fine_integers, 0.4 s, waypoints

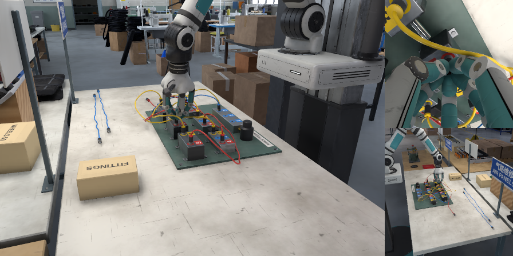R 526 17 94, 1 -15 -99, 1 -99 15, 4, tips 0 -12 147, 13 -4 148, 6 8 147, -5 7 146, -12 -4 148. Base. Camera 791 914 437, -31 -87 -39, -94 34 0
52592,1687,9386,29950,214,117,423,0,-1154,14718,1261,-438,14777,641,758,14650,-477,749,14643,-1225,-421,14806,0,0,0

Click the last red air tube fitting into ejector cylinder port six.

52780,1754,9841,30010,226,22,1284,0,-1542,14664,1489,-450,14665,305,1332,14542,-715,1718,14844,-1473,-446,14652,3,2,-2
